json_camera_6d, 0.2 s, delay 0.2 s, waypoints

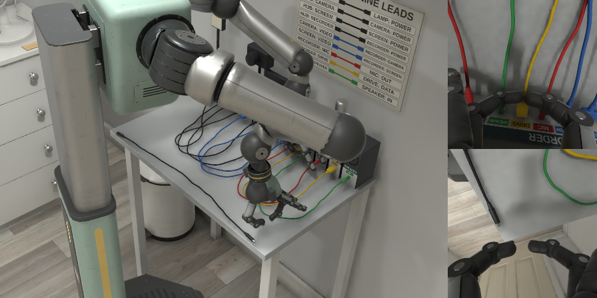R 116 194 1551, 16 85 51, 87 -36 34, 14, tips 0 -17 129, 23 103 129, 0 15 131, -23 101 130. L 224 14 1838, 5 80 59, -70 -40 60, 0, tips 0 12 130, 23 -91 139, 0 -6 132, -23 -90 138. Base. Camera 1156, 2 -79 -61
{"right": {"position": [0.116, 0.194, 1.551], "rotation": [-0.469, -0.385, 0.795, 0.869, -0.363, 0.337], "gripper": 0.014, "thumb": [0.000, -0.017, 0.129], "index": [0.023, 0.103, 0.129], "middle": [0.000, 0.015, 0.131], "ring": [-0.023, 0.101, 0.130]}, "left": {"position": [0.224, 0.014, 1.838], "rotation": [-0.717, 0.439, -0.541, -0.695, -0.399, 0.597], "gripper": 0.000, "thumb": [0.000, 0.012, 0.130], "index": [0.023, -0.091, 0.139], "middle": [0.000, -0.006, 0.132], "ring": [-0.023, -0.090, 0.138]}, "base": [0.000, 0.000, 0.000]}

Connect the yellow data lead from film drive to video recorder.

{"right": {"position": [0.115, 0.194, 1.551], "rotation": [-0.469, -0.385, 0.795, 0.869, -0.364, 0.337], "gripper": 0.014, "thumb": [0.000, -0.017, 0.129], "index": [0.023, 0.103, 0.129], "middle": [0.000, 0.015, 0.131], "ring": [-0.023, 0.103, 0.129]}, "left": {"position": [0.223, 0.015, 1.837], "rotation": [-0.719, 0.430, -0.546, -0.693, -0.395, 0.603], "gripper": 0.000, "thumb": [0.000, 0.011, 0.130], "index": [0.023, -0.092, 0.138], "middle": [0.000, -0.006, 0.132], "ring": [-0.023, -0.090, 0.138]}, "base": [-0.001, 0.000, -0.001]}
